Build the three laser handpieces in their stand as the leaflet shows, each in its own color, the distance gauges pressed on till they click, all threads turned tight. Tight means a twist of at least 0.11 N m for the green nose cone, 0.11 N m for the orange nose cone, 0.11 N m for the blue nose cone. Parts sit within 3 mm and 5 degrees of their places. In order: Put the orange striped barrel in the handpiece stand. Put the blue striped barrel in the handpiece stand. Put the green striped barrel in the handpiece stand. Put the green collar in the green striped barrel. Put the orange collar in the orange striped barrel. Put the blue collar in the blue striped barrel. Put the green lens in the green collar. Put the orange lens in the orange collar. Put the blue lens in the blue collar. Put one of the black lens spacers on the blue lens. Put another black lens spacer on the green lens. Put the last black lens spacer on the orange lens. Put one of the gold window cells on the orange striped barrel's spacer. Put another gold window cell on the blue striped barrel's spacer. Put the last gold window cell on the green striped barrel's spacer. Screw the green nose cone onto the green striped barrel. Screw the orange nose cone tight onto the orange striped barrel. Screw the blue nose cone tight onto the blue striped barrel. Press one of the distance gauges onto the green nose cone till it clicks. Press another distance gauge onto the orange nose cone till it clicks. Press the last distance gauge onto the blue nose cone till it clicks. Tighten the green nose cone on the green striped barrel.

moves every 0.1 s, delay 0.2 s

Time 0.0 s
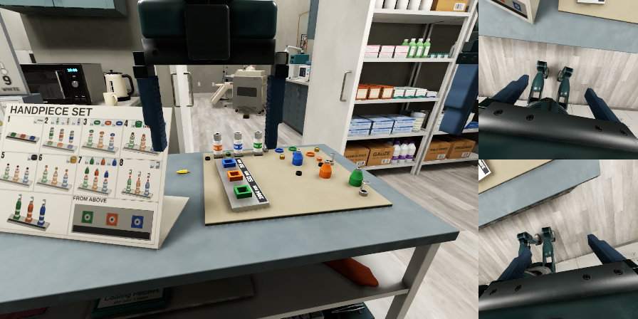C523 R574518313501600499600499506110e607489250 L492519307500600501600500505110e429479269 E497524

hold
R500498500 L500498500
R500492500e500492500 L500492500e500492500
R500485500e500484500 L500485500e500484500
R500479500e500479500 L500479500e500479500
R500474500e498478500 L500474500e501479500
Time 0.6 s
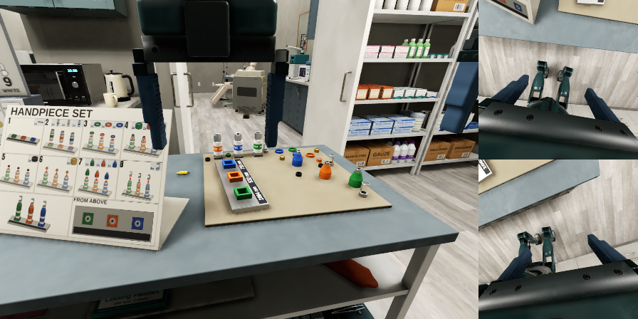C523 R574518313501600499600500506110e606490250 L492519307500600501600500505110e429480269 E497524

R500474500e498478500 L500475500e501479500
R500479500e500479500 L500479500e500480500
R500482500e501480500 L500481500e500480500
R500480500e500480500 L500479500e500479500
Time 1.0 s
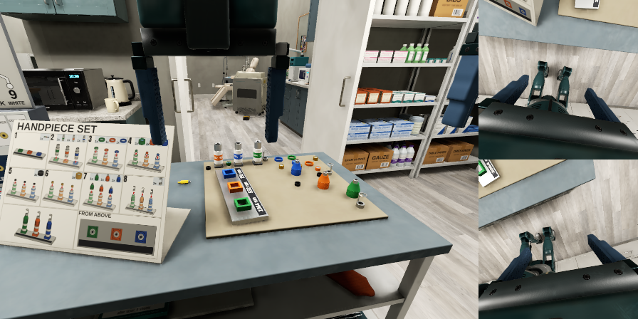C523 R574516313501600499600500506110e606488251 L492518307500600501600500505110e430479269 E497524

R500480500e500480500 L500480500e500480500
R500480500e500480500 L500481500e500480500
R500481500e500480500 L500482500e500480500
R500482500e501480500 L500481500e500480500
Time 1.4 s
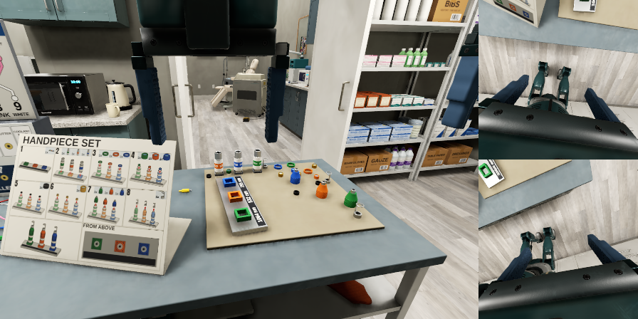C523 R574516313501600499600499506110e606490251 L492518307500600501600500505110e430480269 E497524

R500485500e502481500 L500484500e499480500
R500491500e503488500 L500491500e498486501
Re501496500
hold
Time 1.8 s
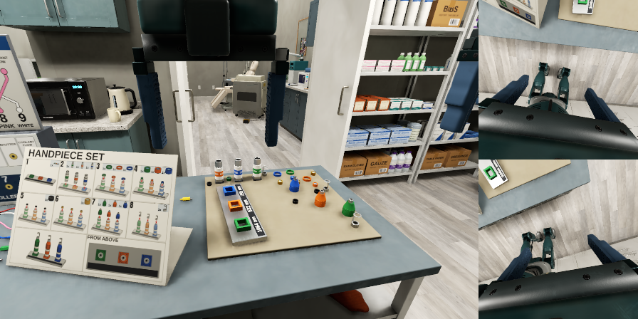C523 R574518313501600499600499506110e606490251 L492519307500600501600500505110e429480269 E497524

hold
hold
hold
B500499502
B500497507
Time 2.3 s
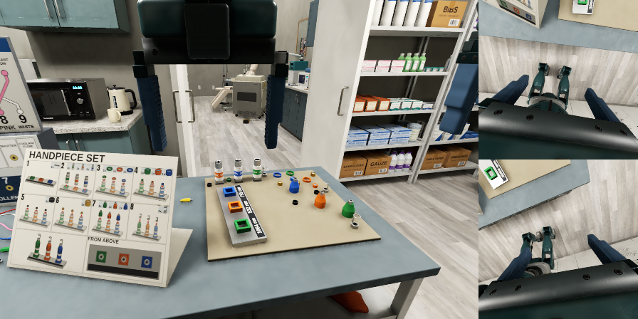C523 R574518313501600499600499506110e606489250 L492519307500600501600500505110e429479269 E497524

B499495513
B498492521
B498489529
B498486535
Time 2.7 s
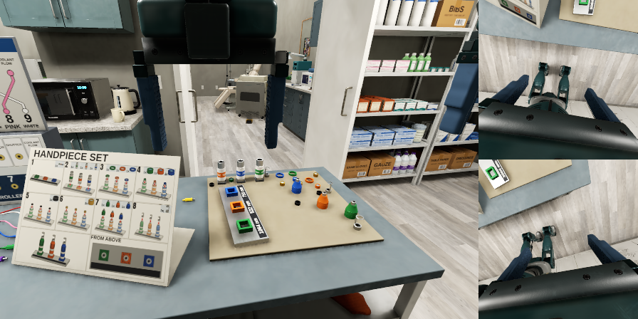C523 R574518313501600499600499506110e606489250 L492519307500600501600500505110e429479269 E497524

B498483541
B497481548
B497479554
B497476560
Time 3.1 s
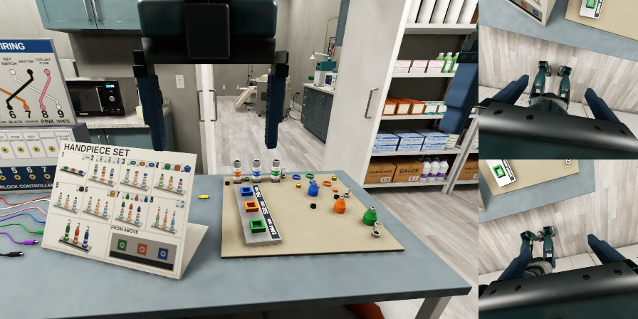C523 R574518313501600499600499506110e607489250 L492519307500600501600500505110e429479269 E497524

B497474565
B497472570
B497471573
B497470575
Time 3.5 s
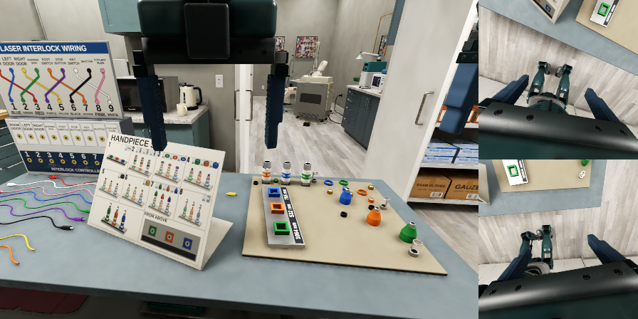C523 R574518313501600499600499506110e607489253 L492519307500600501600500505110e429479267 E497524

B497469579
B497468581
B497468582
B497467583
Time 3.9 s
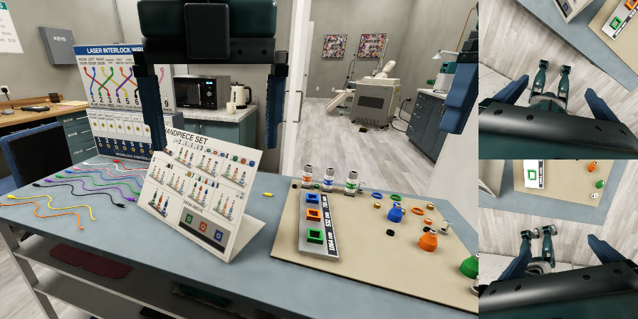C523 R574518313501600499600499506110e606489251 L492519307500600501600500505110e429479269 E497524

B496467583
B496468582
B497468581
B497468580
